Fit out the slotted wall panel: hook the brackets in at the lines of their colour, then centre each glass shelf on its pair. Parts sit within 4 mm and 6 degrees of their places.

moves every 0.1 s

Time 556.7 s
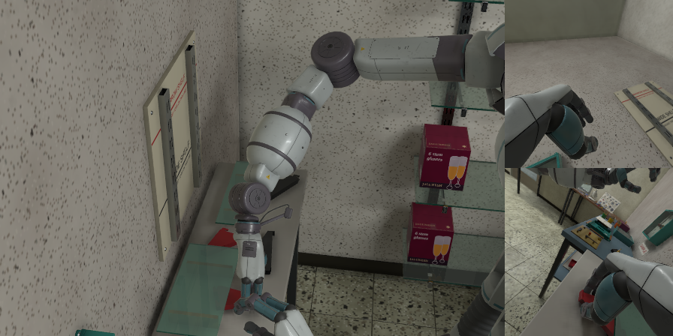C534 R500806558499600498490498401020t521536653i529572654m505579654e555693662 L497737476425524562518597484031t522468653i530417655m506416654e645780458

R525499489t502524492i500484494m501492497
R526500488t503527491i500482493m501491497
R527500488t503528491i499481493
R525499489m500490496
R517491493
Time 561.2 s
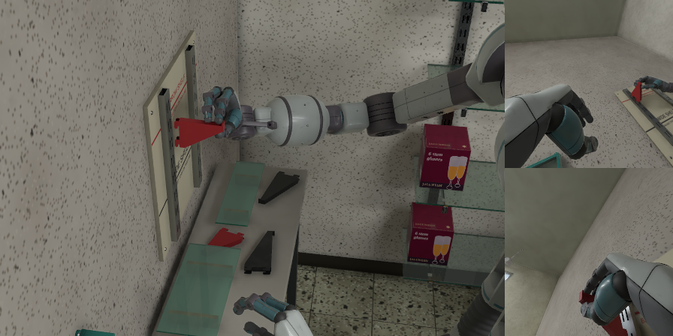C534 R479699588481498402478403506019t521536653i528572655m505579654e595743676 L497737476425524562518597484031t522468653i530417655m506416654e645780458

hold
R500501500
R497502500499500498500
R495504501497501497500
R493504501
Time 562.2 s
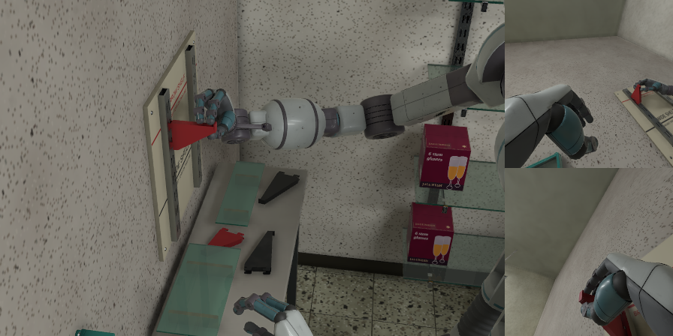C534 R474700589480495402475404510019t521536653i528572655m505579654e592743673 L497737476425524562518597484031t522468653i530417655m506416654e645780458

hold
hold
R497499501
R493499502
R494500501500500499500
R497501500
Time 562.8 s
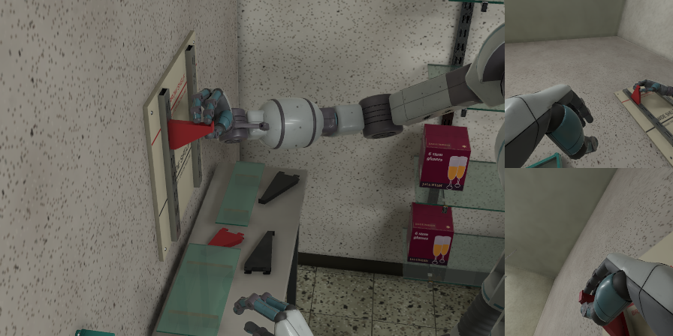C534 R472700589480496402474404510019t521536653i528572655m505579654e591742673 L498737476425524562518597484031t522468653i530417655m506416654e645780458

R498504501
R498508500500500499500
R499510500
R500508500
R501504500
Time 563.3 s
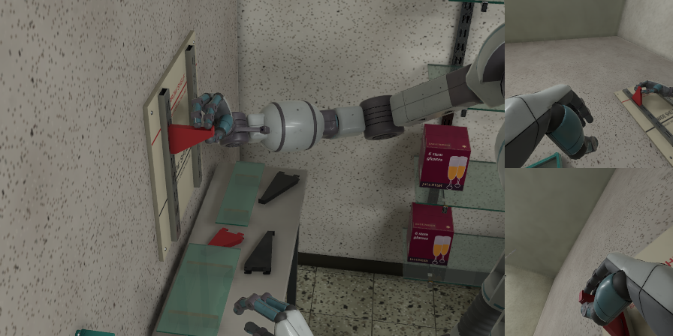C534 R473703589480496402473404510019t520536653i528572655m505579654e592743673 L498737476425524562518597484031t522468653i530417655m506416654e645781458

R503501500500501501500t502527491i501481492
R503501500
hold
hold
hold
R501500499t501514497i499491497m500494498
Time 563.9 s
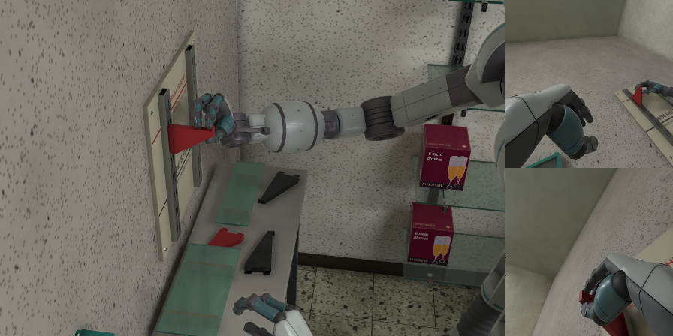C534 R473703589479496402474404510019t520536653i531572655m505580654e592744673 L497737476425524562518597484031t522468653i530417655m506416654e645780458

R500499500500499501500t501500500i500499500m500499500
R500499500t500499500i500501500m500501500
hold
Rt500500499i500501500m500501500
R500500500i500501500m500501500
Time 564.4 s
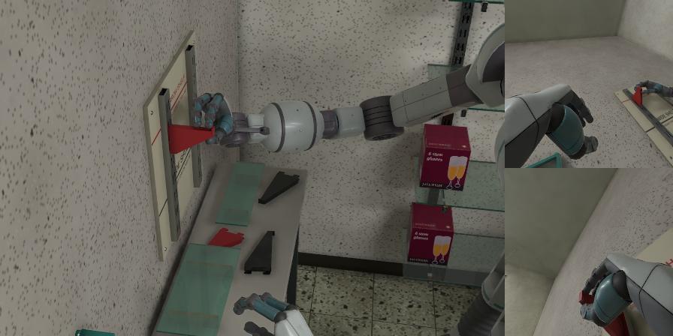C534 R473703589480495402474404510024t520533653i531574655m505581655e592743672 L497737476425524562518597484031t522468653i530417655m506416654e645781458

Rt500496500i500505500m500505500
Rt500492500i500512499m500508499
Rt501491501i500515500m500509500
Rt501495500i499510500m500505500
Rt501500500m500501500
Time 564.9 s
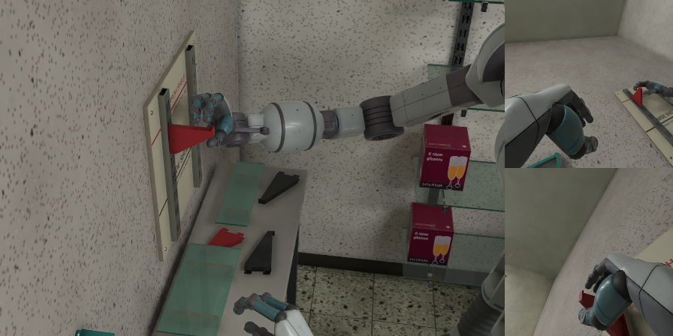C534 R473703589480495402474404510044t521525653i530589655m505591654e592743672 L497737476425524562518597484031t522468653i530417655m506416654e645780458

R499500499
hold
hold
hold
R502500503t500496500i500504500m500503500
R504500507t500493500i500508500m500507500
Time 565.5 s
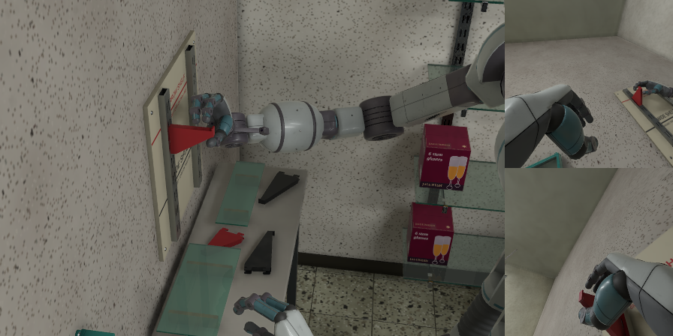C534 R473703589480495402474404510044t521526653i530590655m505591654e592743672 L497737476425524562518597484031t522468653i530417655m506416654e645780458

R508501513
R511502516500501500500
R513508517500503498500i500501500
R512516514499506496500
R512528510498510494500
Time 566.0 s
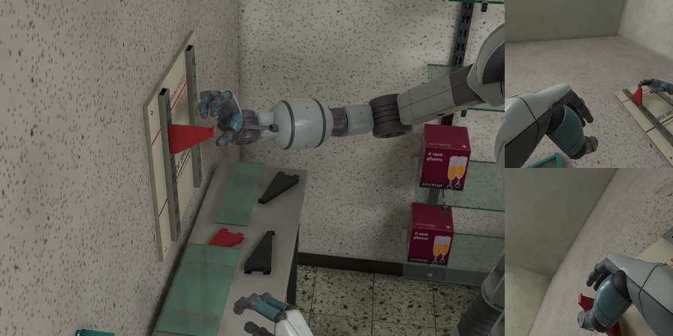C534 R478706597476496403472405511057t521520653i530597655m505597654e601746678 L497737476425524562518597484031t522468653i530417655m506416654e645780458

R511536504499514492500
R512542500501515490500
R513545499502516490500
R515547498504516490500
R516548497505515490500
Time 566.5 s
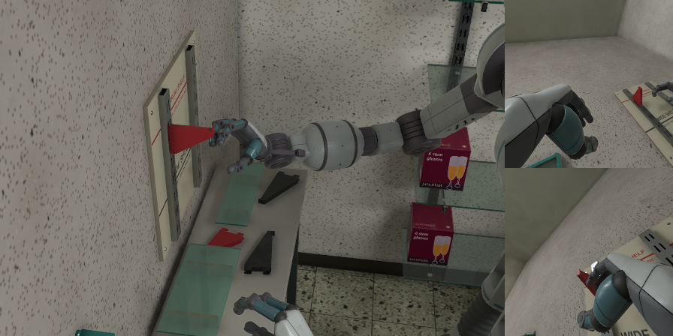C534 R483729598451505413460410518057t521520653i530597655m505597654e623759677 L498737476425524562518597484031t522468653i530417655m506416654e645780458

R516545498507514490500
R516545499508514489500
R516542500508513489500
R517541499508513489500
R517538501509513489500
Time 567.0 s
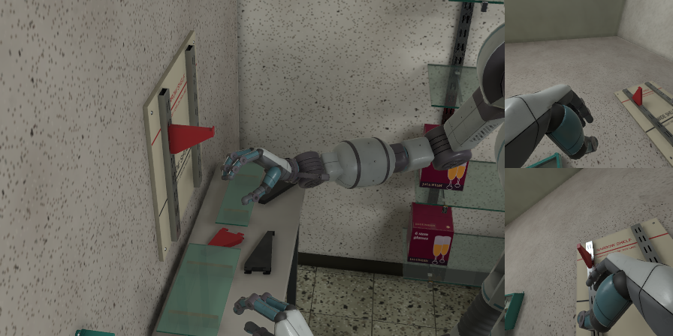C534 R492753598434527429447417517057t521520653i530597655m505597654e645769671 L497737476425524562518597484031t522468653i530417655m506416654e645780458

R517536501510512489500
R516533502510511488500
R515531503510511488500
R514529504511511488500
R513527505511510487500e517503494
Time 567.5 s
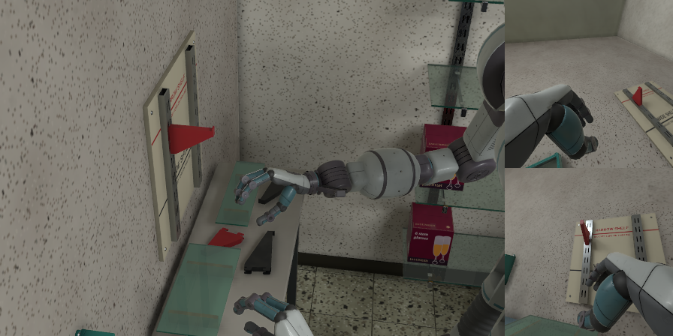C534 R500772600431553451434426515057t521520653i530597655m505597654e660774665 L497737476425524562518597484031t522468653i530417655m506416654e645780458

R511523505510510487500e510501498
R510520506510510487500e505500500
R509519506509509486500e501500500
R507516506509508485500
R506514506509508485500
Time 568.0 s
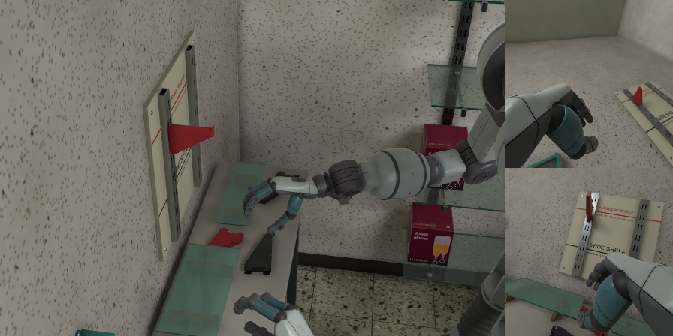C534 R506783604440575473420442516057t521520653i530597655m505597654e662774664 L498736476425524562518597484031t522468653i530417655m506416654e645780458

R504513508509508484500
R502510508507508484500
R500509508506508483500
R499509507505507483500
R497508506504506483500
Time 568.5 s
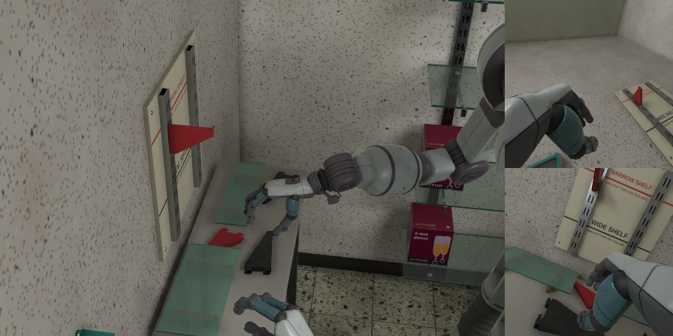C534 R508790609462592490409465522057t521520653i530597655m505597654e652774664 L497737476425524562518597484031t522468653i530417655m506416654e645780458

R497508505503506485500
R497507504502505487500
R498508502501503490500
R498508502500502493500
hold
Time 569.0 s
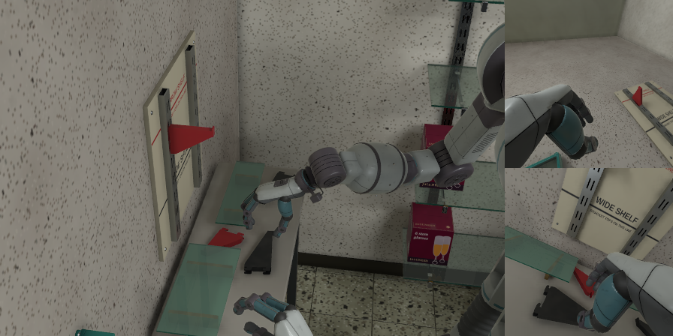C534 R508794611482598494405484528057t521520653i530597655m505597654e641774661 L497737476425524562518597484031t522468653i530417655m506416654e645780458

R499501500500501499500
hold
hold
R502508498500499497500e497498503
R503516497500499494500
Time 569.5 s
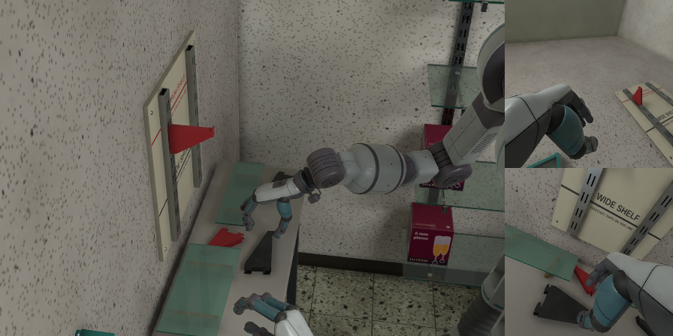C534 R508796611484599494405486528057t521520653i530597655m505597654e640774661 L498737476425524562518597484031t522468653i530417655m506416654e645780458

R502523498499499491500
R499525499498499491500
R499523500498499494500
R500519501
R500512501
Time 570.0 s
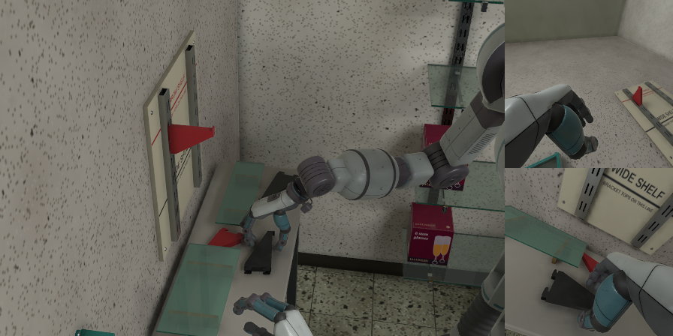C534 R509808610496600492404498527057t521520653i530597655m505597654e638775659 L497737476425524562518597484031t522468653i530417655m506416654e645780458

R500506500
R500503500
hold
hold
R499500501t500503500i500496500m500497500
Rt500505500i500495500m500495500
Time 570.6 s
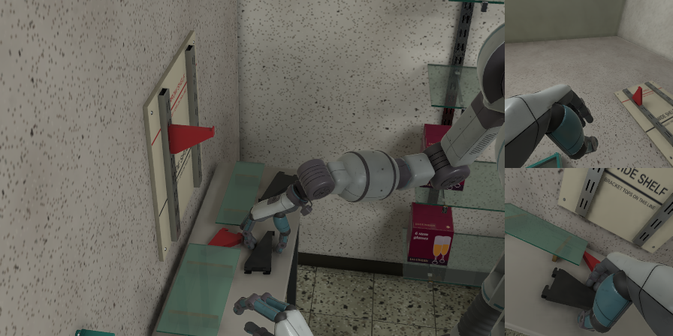C534 R509809610496600492404498527056t521520653i530596655m505596654e638775659 L498737476425524562518597484031t522468653i530417655m506416654e645780458

Ri500495500
Rt500504500i500495500m500495500
R500501500t500503500i500495500m500496500
R500503500t500503500i500495500m500496500
Rt500503500i500495500m500496500
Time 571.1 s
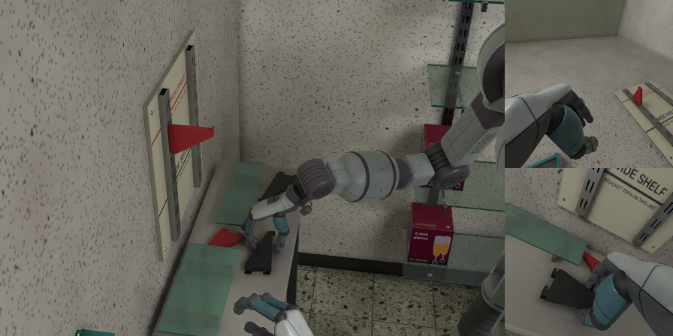C534 R508809611495600492404498527043t521525653i530588655m505589654e638775659 L498737476425524562518597484031t522468653i530417655m506416654e645780458

Rt500504500i500495500m500496500
R499503500t500499500i500499500m500496500
Rm500496500
Rm500496500
Rm500496500
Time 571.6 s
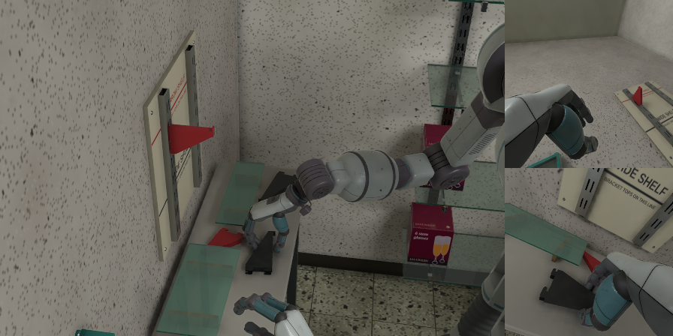C534 R508809611496600492404498527040t521524653i530586655m505582654e638775659 L498737476425524562518597484031t522468653i530417655m506416654e645780458

Rm500496501
Rm500499501
Rt501511499i500492498m500498499
Rt502523496i500486497m501495498
Rt503531493i500482495m501492497
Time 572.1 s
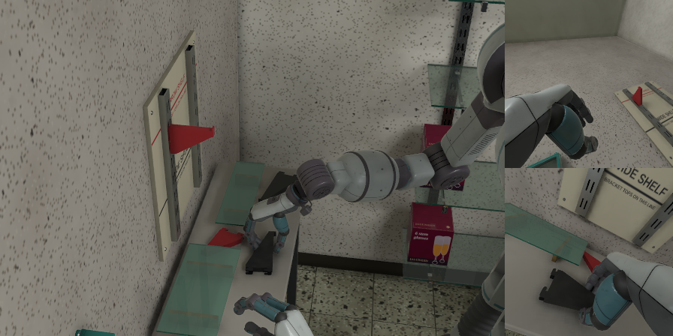C534 R509809610496600492404498527035t521526653i530583654m506580654e638775659 L498737476425524562518597484031t522468653i530417655m506416654e645780458

hold
Rt503530492i499480494m500490496
R500502501
R501497502
R503491503
R504486506498500500500t502527493i500482495m501491497
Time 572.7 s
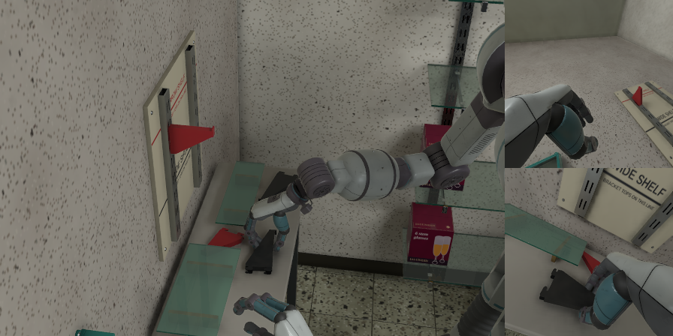C534 R509808611496600492404498527034t521527653i529583654m506579654e638775660 L497737476425524562518597484031t522468653i530417655m506416654e645781458

R504485509496501500500t502521495i500486496m500493498
R503488511493501500500t502523495i500485496
R502492510491501499500t502526494i500483495m500492497
R501496506494501499500t502529493i500481495m501491497
Rt503530492i500480494m501490496e500497505
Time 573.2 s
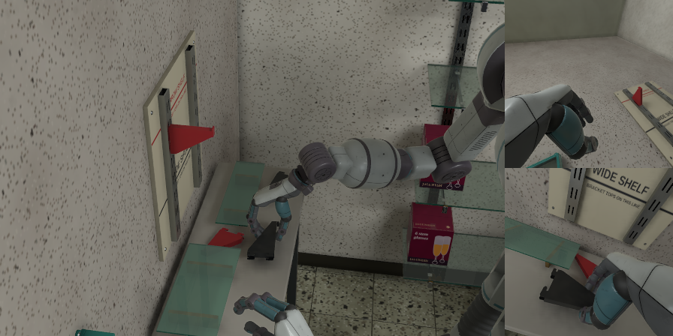C534 R510802615496598481404502529034t521527653i529583655m505580654e641773663 L498737476425524562518597484031t522468653i530417655m506416654e645780458

hold
hold
hold
hold
R502496505495501499500
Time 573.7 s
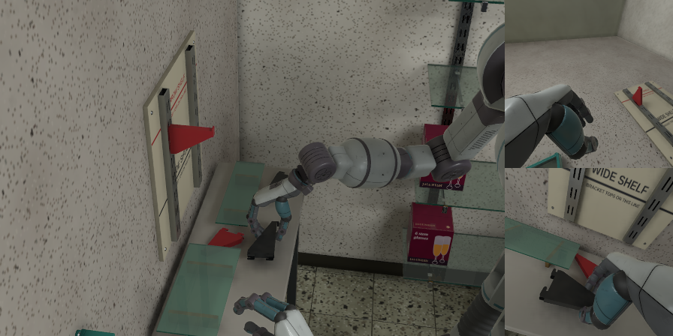C534 R510802615496598481404502529034t521527653i530583655m506580654e641772664 L497737476425524562518597484031t522468653i530417655m506416654e645780458

R503493511490502498500
R503490518486503497500
R504489521483503495500
R504487524482504494500
R503487524482504493500
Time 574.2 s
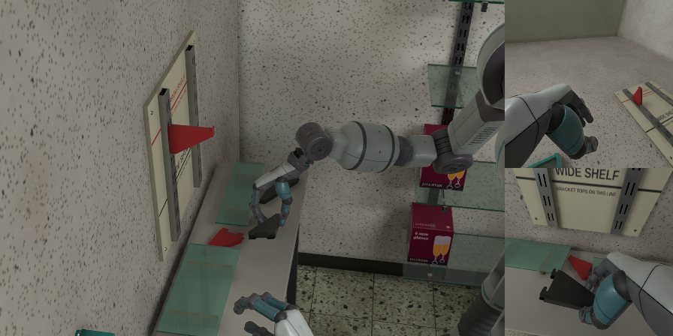C534 R513796624502589455407518533034t521527653i530583655m506580654e644770670 L497737476425524562518597484031t522468653i530417655m506416654e645780458

R502486523483505492500
R501485523484505492500
R500485522484505491500
R498485521484505489500
R497485519485505488500
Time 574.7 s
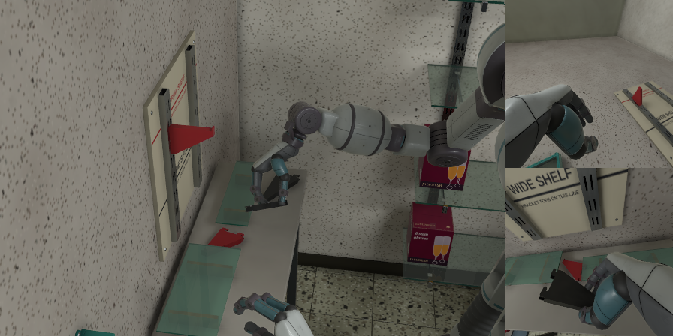C534 R513787634510571430416543532034t521527653i530583655m506580654e642767674 L498737476425524562518597484031t522468653i530417655m506416654e645780458

R496484518486506488500
R495484516487506488500
R494483514488506487500
R494483511488506486500
R493482510488507486500
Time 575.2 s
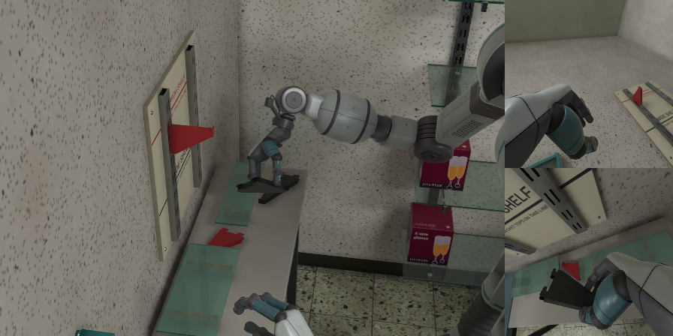C534 R510777641514549414432568528034t521527653i530583655m506580654e633763676 L497737476425524562518597484031t522468653i530417655m506416654e645780458

R492482509489507486500
R491483507490507486500
R491483506491508485500
R491483505491508485500
R491483504492508485500e481491502
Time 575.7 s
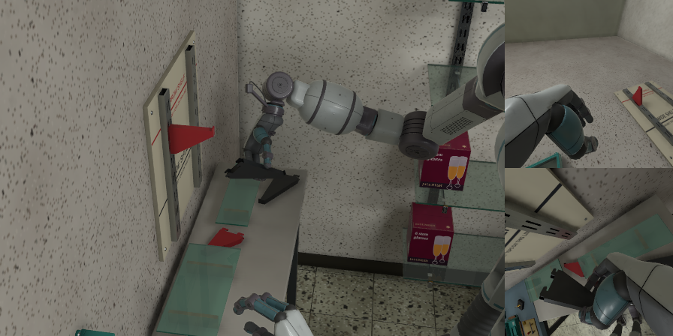C534 R506767644511529405457588522034t521527653i530583655m506580654e622760675 L497737476425524562518597484031t522468653i530417655m506416654e645780458

R492484503492508485500e486484513
R492484502492509485500e491478522
R492485503493509485500e492481518
R492486502493510485500e492486511
R492488501494510485500e494485512
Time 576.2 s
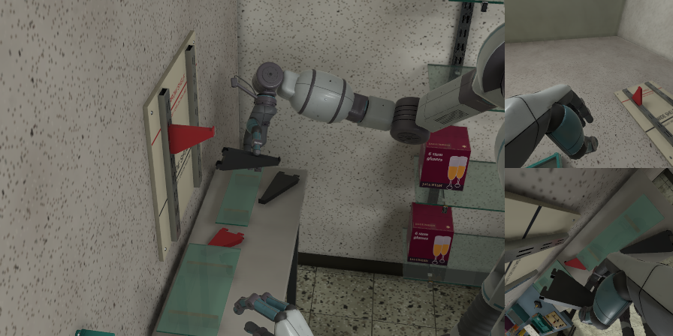C534 R501759645500514401486598514034t521527653i530583655m506580654e617752682 L497737476425524562518597484031t522468653i530417655m506416654e645781458

R492488501494511486500e495487510
R492489502494511486500
R493493502495511486500
R492492502496511487500
R492494501496511488500
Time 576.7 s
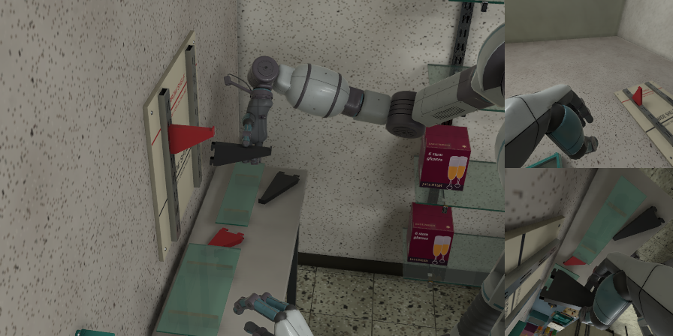C534 R496753646483508402513599505034t521527653i530583655m506580654e613748685 L497737476425524562518597484031t522468653i530417655m506416654e645780458

R493497501496509490500
R492498501497507493500
R492498502499505496500
R494499501500503498500
R498500500500501499500
